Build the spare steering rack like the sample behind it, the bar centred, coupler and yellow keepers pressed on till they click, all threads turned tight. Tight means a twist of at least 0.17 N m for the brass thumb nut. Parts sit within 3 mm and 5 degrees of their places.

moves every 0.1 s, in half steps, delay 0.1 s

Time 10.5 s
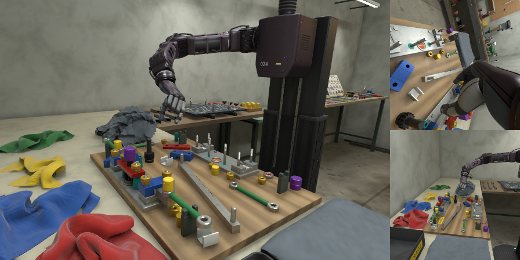C515 R483543428474590466580500440029t513510605i513567605m505537563r491534556l482533550e482483518

R501544498t500503500i500498500m501500500r501500500l501500500e505524491
R503544499t500505499i500494499r501500500
R503544499500500500500t499492501i499508501m500500501r500500501
R504542500
R502542501i500505501
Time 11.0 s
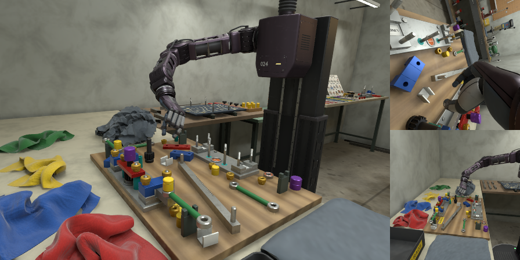C515 R483555428475591466580500440020t513517604i513561605m505537562r492534555l483533550e483489516

R502544501
R503544499
R503544499
R503540499
R503530499
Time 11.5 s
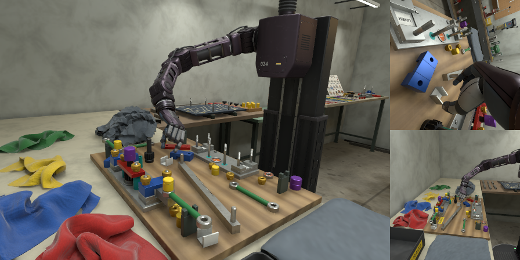C515 R483566428475591466580500440024t512514604i513565605m505537562r492534556l482533550e486497514

hold
hold
R502498501
hold
hold
hold
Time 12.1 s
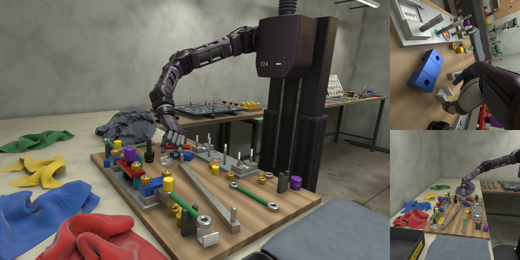C515 R483569428475591466580500440024t512514604i513565605m505537562r492534556l482533550e487500513

R503514499e501504494
R504528500
R504524500
hold
R503500499
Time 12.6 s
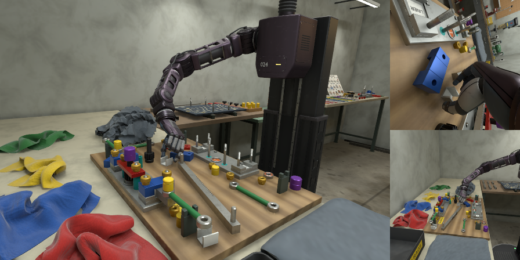C515 R483573428475591466580500440024t512514604i513565605m505537562r492534556l482533550e488502512

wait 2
Rt501505500i500495500
hold
Rt501505500i500495500
Rt500504500i500495500
Rt500504500i500495500
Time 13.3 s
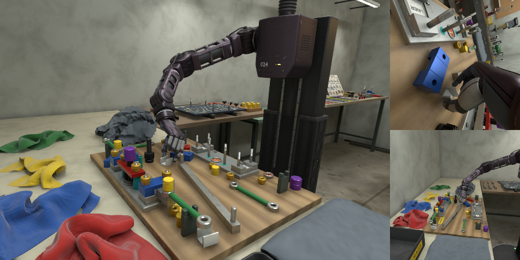C515 R483573428475591466580500440018t513518604i513560606m505537562r492534556l482533550e488502512

Ri500494500
Rt500504500i500494500
Rt500504499i500494498
Rt500510497i501490496m500500497r500500498l500500498
Rt501516496i502486495
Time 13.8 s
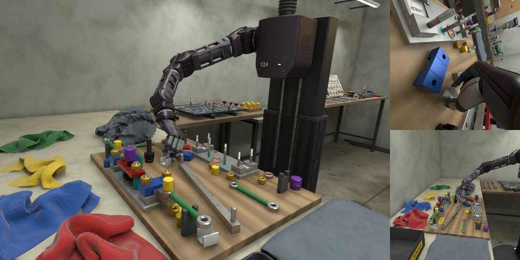C515 R483573428475591466580500440013t513520605i513555606m505537562r492534556l482533550e488502512

R503484502500498500500r500500497
R507460504500494500500m500500497l500500498
R519440519500476500500t501515496r500500498
R538434542500446500500i502486496m500500497r500500498l501500498
R552436560500420500500e488476528
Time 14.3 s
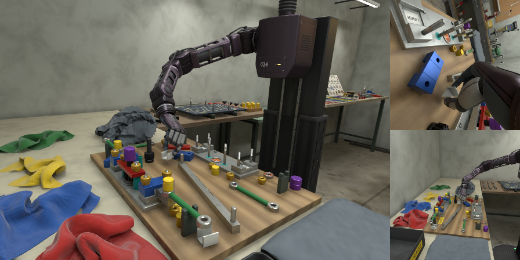C515 R484567429477591464584500445012t513522604i513555605m505537558r492534552l482533547e486499514

R559442569500408500500m500500497r500500498l500501498e490472517
R563444569500404500500e491472506
R563446569501402498500m500500498r500500498l500500498e493474496
R563458566501404498500e493464484
R558478562503412499500m500501498r500501498l500501498e494454471
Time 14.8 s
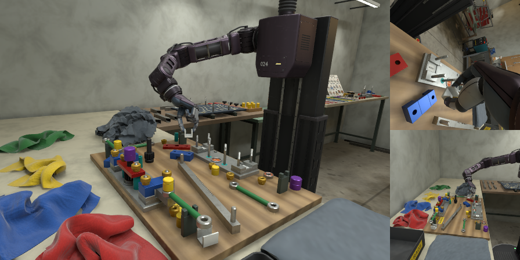C515 R499552445506590458599501516012t513522604i512555605m505537554r492534550l482534545e483492519

R546512547503434499500e499464464
R527550526501462498500e505498468
R509570508e510528476
R503570502500496500500r499501499e511540481
R502548501e508524491
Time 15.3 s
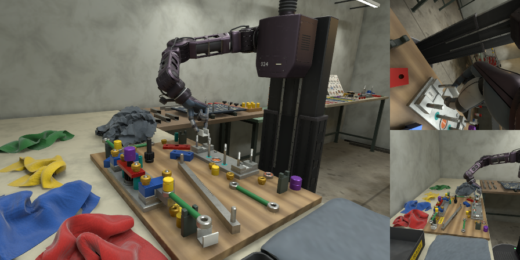C515 R508558455525590465581500559012t513522604i512555605m505538552r492535548l482535543e484488513

Re504512498
R503504499
hold
hold
R502504501499498502500
R502508501
